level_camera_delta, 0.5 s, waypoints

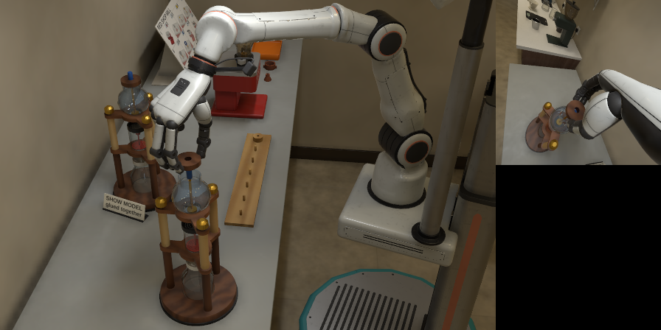R -139 793 1115, 4 100 -5, -72 0 -69, 50, tips 21 31 176, 33 102 178, 9 103 177, -14 61 79, -31 60 72. Base. Camera 1244, 0 59 81, 100 1 0

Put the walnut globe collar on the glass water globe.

R500514500500500500485t501512498i499493499m500495499r500500500l501500500 B500499500
